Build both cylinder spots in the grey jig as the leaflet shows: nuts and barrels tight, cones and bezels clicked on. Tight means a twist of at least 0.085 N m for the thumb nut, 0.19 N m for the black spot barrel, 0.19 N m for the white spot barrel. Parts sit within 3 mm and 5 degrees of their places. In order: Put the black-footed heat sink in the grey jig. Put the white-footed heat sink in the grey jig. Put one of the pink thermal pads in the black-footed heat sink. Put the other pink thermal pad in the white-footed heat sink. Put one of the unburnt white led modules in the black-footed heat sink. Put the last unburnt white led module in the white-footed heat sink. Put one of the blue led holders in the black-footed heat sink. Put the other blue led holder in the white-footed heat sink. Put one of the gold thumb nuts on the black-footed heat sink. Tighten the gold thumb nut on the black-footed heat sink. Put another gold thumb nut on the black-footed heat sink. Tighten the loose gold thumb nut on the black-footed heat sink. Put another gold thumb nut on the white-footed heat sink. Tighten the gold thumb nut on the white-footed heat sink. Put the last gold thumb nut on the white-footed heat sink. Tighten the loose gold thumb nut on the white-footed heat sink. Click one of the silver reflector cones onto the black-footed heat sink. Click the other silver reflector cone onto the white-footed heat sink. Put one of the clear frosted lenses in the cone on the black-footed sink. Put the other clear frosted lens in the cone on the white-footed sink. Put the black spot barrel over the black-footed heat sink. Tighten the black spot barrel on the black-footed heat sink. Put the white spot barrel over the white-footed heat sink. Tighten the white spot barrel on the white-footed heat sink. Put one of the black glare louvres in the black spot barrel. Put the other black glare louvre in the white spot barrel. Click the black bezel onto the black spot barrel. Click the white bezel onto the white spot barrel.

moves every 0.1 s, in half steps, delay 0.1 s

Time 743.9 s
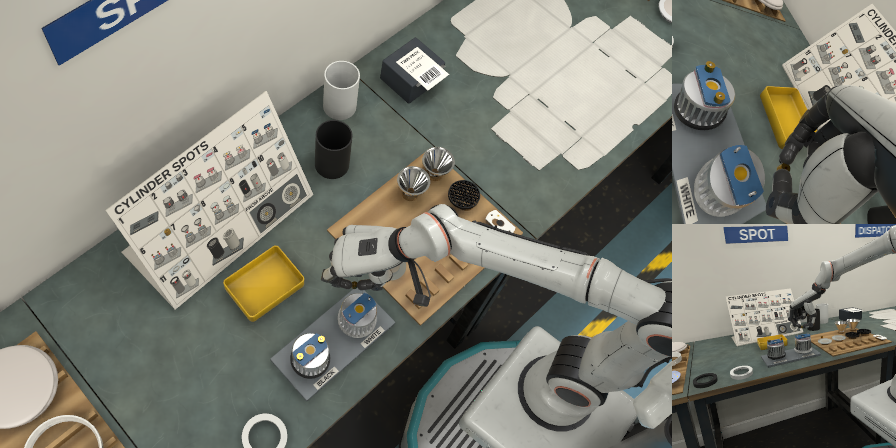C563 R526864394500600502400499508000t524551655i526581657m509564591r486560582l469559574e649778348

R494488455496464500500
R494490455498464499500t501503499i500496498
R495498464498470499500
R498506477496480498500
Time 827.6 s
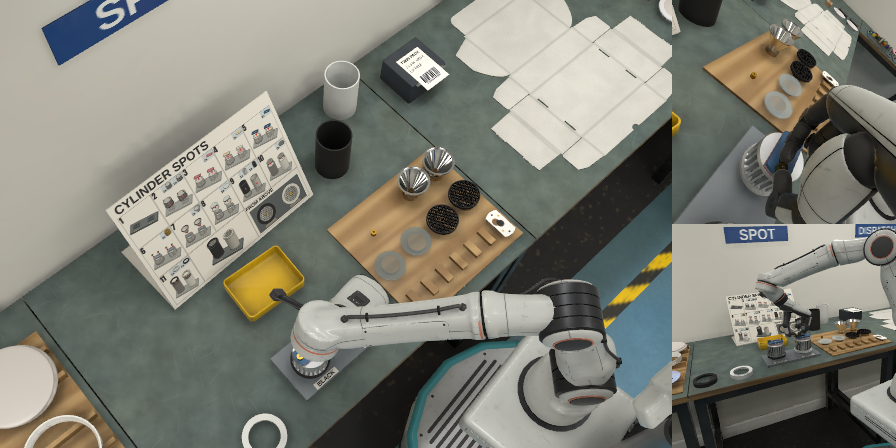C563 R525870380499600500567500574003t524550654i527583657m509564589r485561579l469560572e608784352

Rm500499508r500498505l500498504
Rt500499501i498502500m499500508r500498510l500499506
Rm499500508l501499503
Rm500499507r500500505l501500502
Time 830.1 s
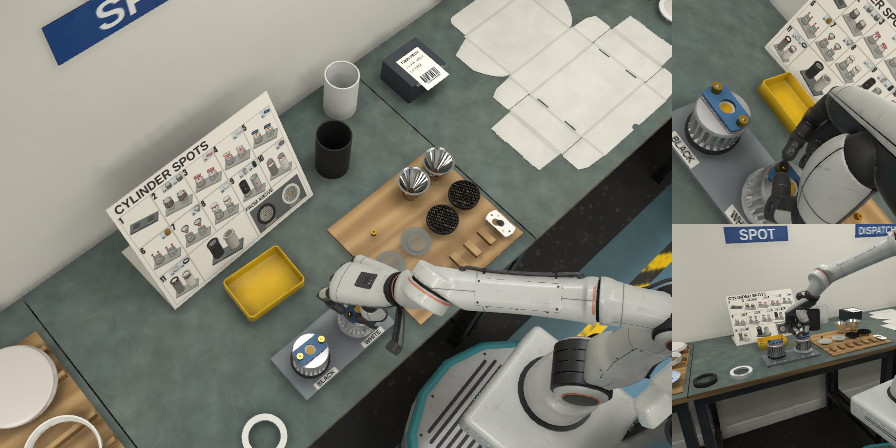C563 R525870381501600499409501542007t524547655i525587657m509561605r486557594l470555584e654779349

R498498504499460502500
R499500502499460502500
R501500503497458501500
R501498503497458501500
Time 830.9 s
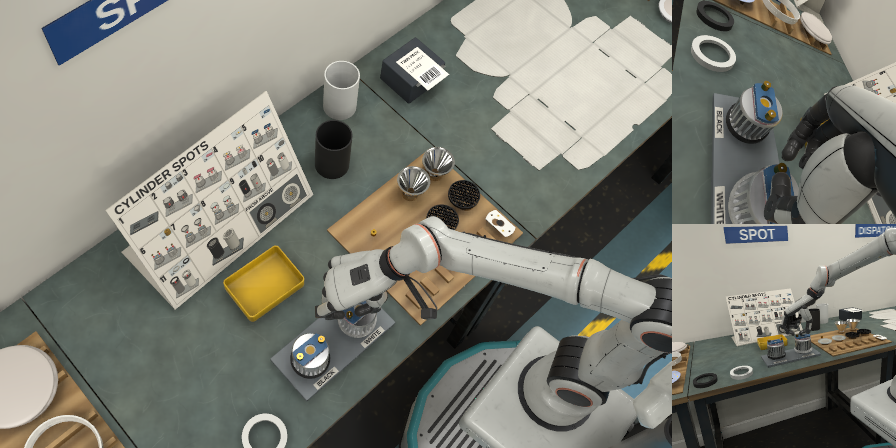C563 R524869382500600500402500480007t524547655i525587657m509561605r486557594l470555584e646778350

hold
R500500500498500499500
Ri500499500
Rt500505500i501495500
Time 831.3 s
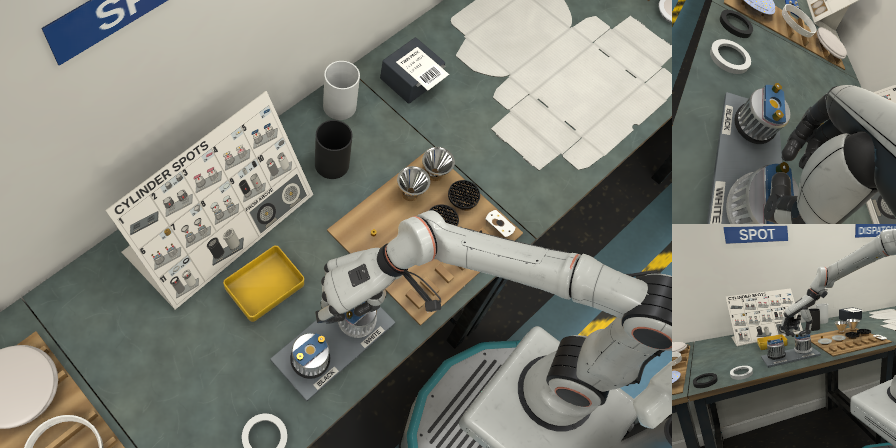C563 R524870382499600500404499471007t524547655i525587657m509561605r486557594l470555584e643778351

hold
Ri501494500
Rt500498500i500495500
Rt500499499i500499499
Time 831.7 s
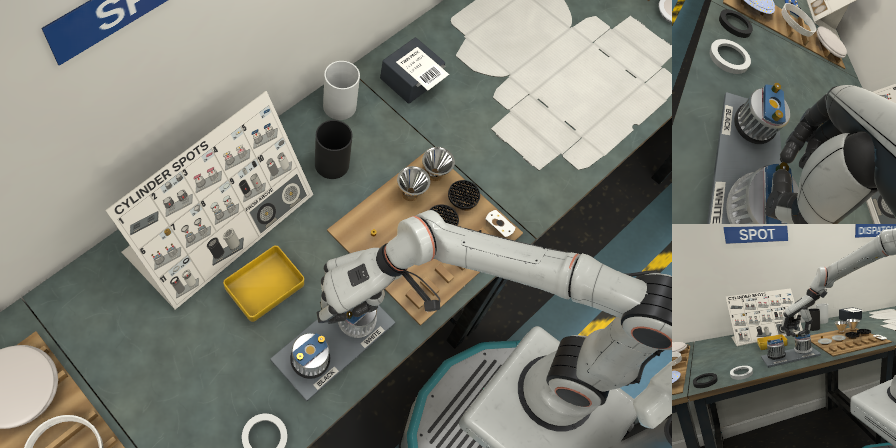C563 R524870382499600500404499471000t524550655i526583657m509561605r486557594l470555584e643778351

Rt501505497i501495496m500500498r500501497l500500498
Rt501512495i502490494m500499495r500500496l500500496
Rt502514494i503487493r500500496l501501496
Rm500500495r500500496l501501496
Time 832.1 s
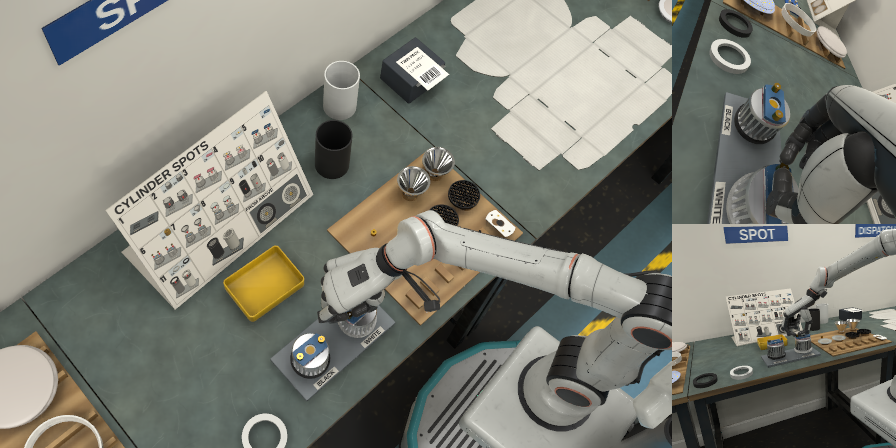C563 R524870381499600500404499471000t525552654i526580656m509561602r486557591l470555581e643778351

Rt502513494i502487493m500500495r500500496l501501496
Rm500500496r500501496
Rm500500496r500501496l500501497
Rm500500496r500501496l500501497
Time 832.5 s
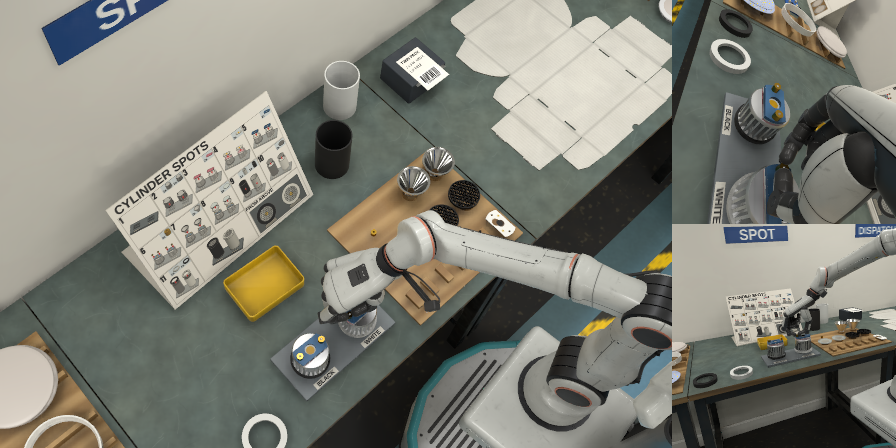C563 R524870381499600500404499471000t524552654i527580656m509561596r486557586l470557577e643778351

R504498502500512500500t503513494m500500496r500501496l500501497
R504498502500532500500m500501497r500501497l500501497
R504498500500544500500
R504500500500546500500m500502498r499502498l500501499
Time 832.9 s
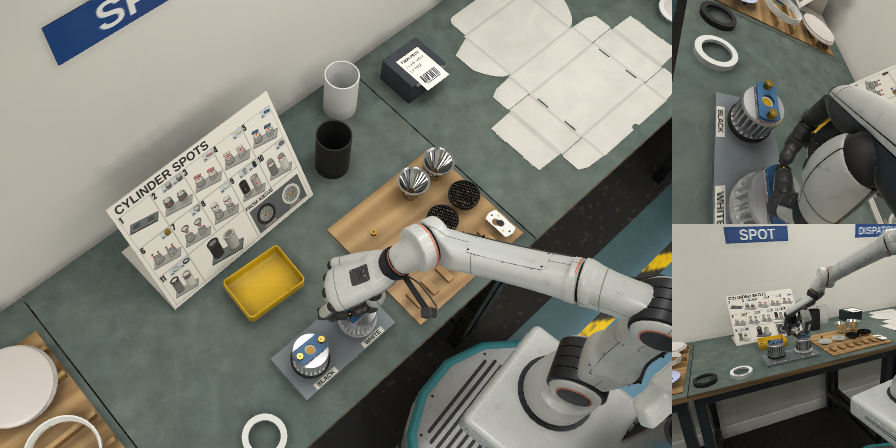C563 R524870382500600500401500486000t523552654i527580656m509562591r486558581l469558573e645778350

R504500500501544503500
R503498499501542503500
R503498499502540501500
R503500499500540500500
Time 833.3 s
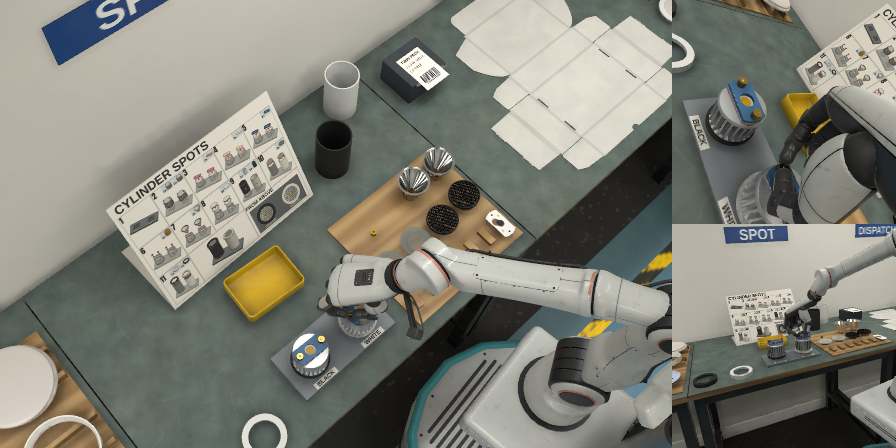C563 R525870382500600499402500520000t523552654i527580656m509563590r486560580l469559572e652778348

R503498499500540500500
R503498499502540501500
R503500499503542499500
R503498499501542498500t504514494i502487494m500501499r500501499
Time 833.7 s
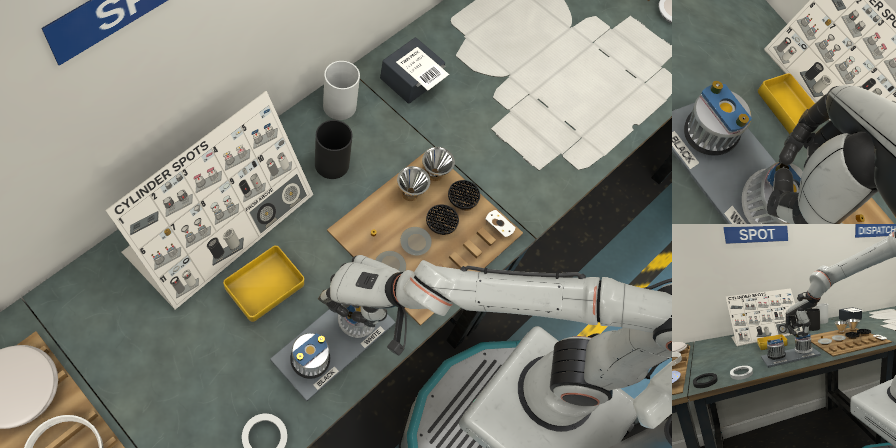C563 R525870382499600499413500549000t523552654i527580656m509563590r486560580l469559572e654779349

R502498501500530500500
R501498503502514501500
R500500500
hold
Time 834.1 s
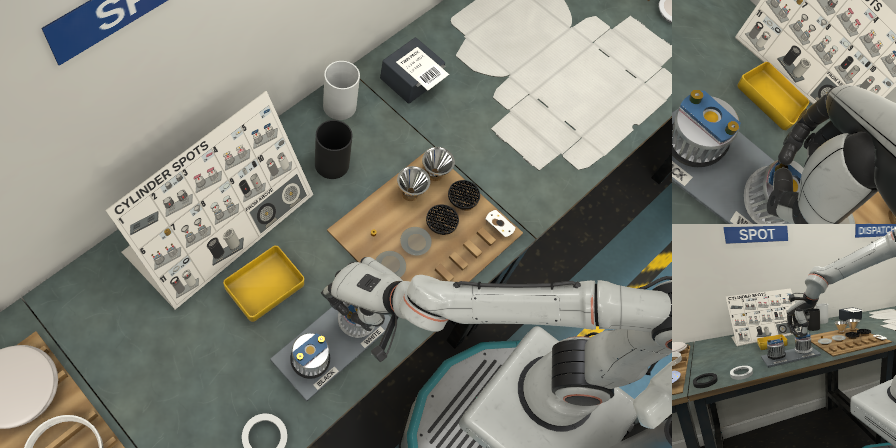C563 R525870382499600500424499564000t524552654i528580657m509564589r486561580l469559572e653778350

R502500501t504512494i500489494
Rt503507496i499493496m500500499r500501499l500501499
R503500499498518499500t503506497i500495498
R503500499498546499500
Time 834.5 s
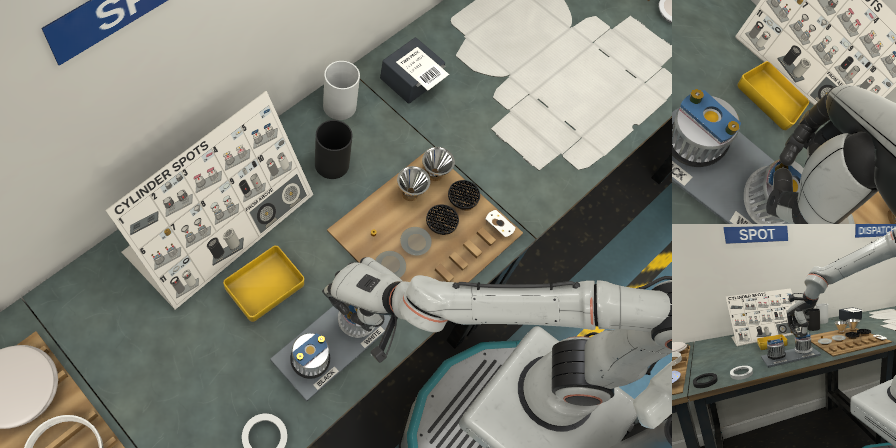C563 R525870382499600500425500566000t524552654i526580656m509564588r486561579l468560572e653778350

R503500499500562500500m500500501l501499501
R503500499501568498500t503508496i501493496
R501500498501552498500t503510495i502491495
R500500500501522498500t503511495i502490495
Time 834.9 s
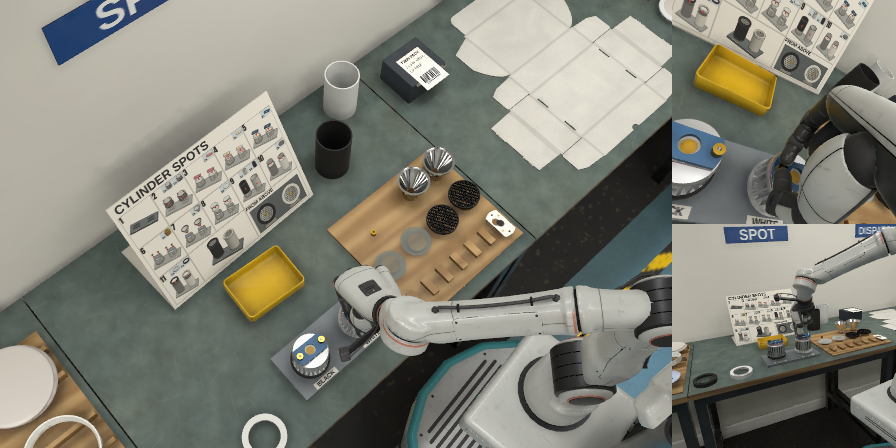C563 R526870381499600499461500592000t525552654i526580656m509564589r486561579l469559572e645778352

Rt503513494i502489494
R502500501t503511495i502490495
Rt502507497i501494497m500500499
Rt502506497i501495498
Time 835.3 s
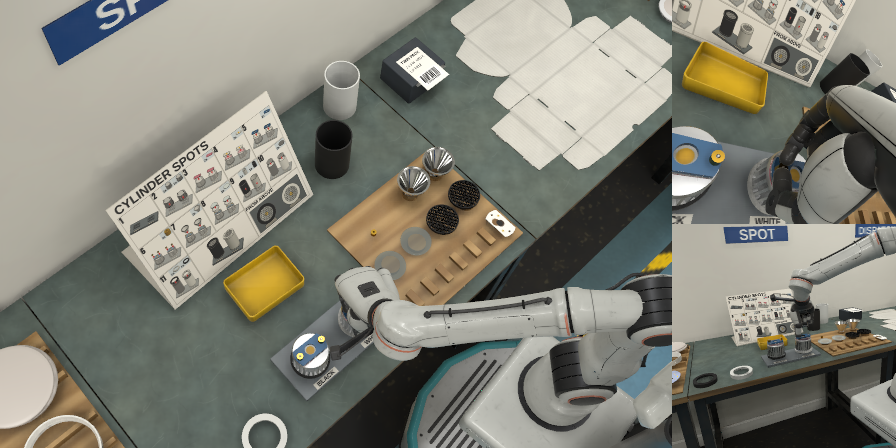C563 R525870381499600500466500594000t525552654i526580656m509564589r486561579l469559572e642778352

R502500501500506500500
R502500501500532500500m500500501
R501500498500556500500t502507497i501494497
R499500497501566498500t502508496i501493496
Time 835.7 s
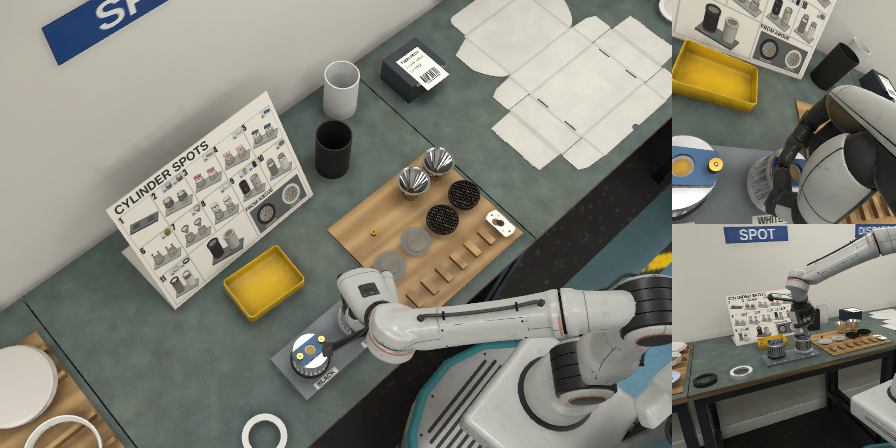C563 R526870381499600499481500598000t525552654i526580657m509564589r486561579l469559572e639778352

R501500498501564498500t502510495i501491495
R501500498501538498500t502511495i501490495
Rt503513494i502489494
Rt503514493i502487493
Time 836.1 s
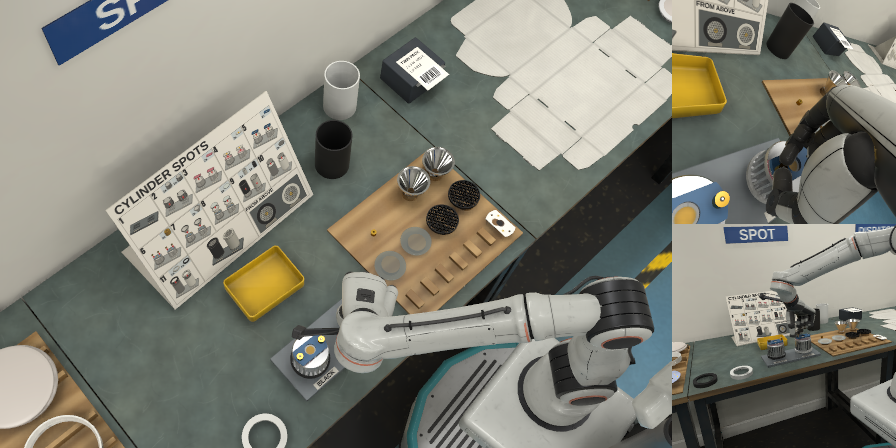C563 R525870381499600500518500598000t525552654i526580657m509564589r486561579l469559572e625779351

Rt503509495i502491495
R502500501500506500500t502506497i501495497m500500499
R502500501500532500500
R503500499500556500500i501494497
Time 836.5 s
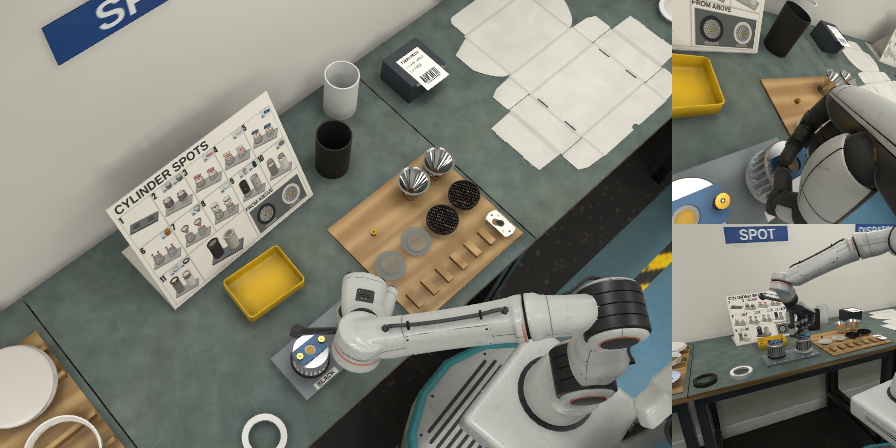C563 R526870381499600500523500597000t525552654i526580656m509564589r486561579l469559572e624779351

R501500498498566499500t502508496i501493496m500500501
R501500498498564499500t502506497i501494497
R500500500500538500500t500502499i500498499m500500499
Rt500499500i500501500m500500499
